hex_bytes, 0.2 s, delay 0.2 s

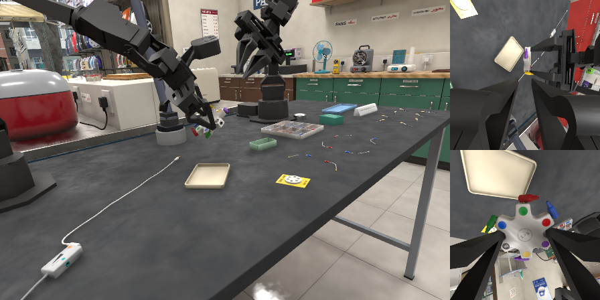R -42 117 565, 52 76 38, -28 -27 92, 55. L 38 27 629, -56 75 -35, -64 -66 -39, 18. Camera 255, -2 32 95, 100 6 0

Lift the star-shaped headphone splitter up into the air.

7CC8668028147836AF4FF7E97FD8A87FC7F7802BB3
